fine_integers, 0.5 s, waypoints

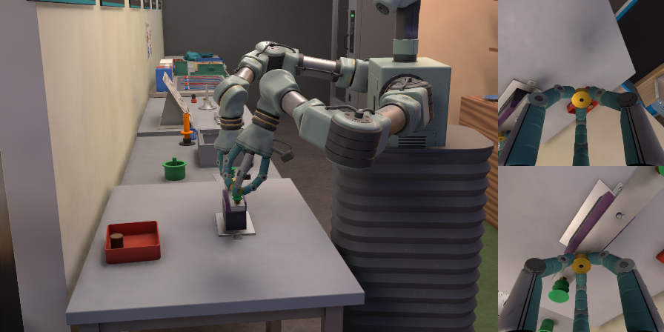R 494 59 120, 0 -3 -100, 95 30 -1, 24, tips 0 -19 146, 18 10 146, -17 10 146. L 448 344 190, 39 12 -91, 1 99 14, 24, tips 0 20 146, 17 -9 146, -17 -10 146. Base. Camera 311 1575 579, 9 -96 -27, -100 -9 -1
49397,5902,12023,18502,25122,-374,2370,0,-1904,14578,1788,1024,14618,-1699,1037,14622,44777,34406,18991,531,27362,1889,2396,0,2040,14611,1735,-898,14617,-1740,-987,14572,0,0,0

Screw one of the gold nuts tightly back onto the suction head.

49297,6027,12092,28521,10391,-310,906,0,-300,13830,-139,-187,13576,213,-318,13474,44734,34416,19026,529,27358,1885,900,0,725,14017,307,257,13812,-442,-7,13872,-6,-11,-1
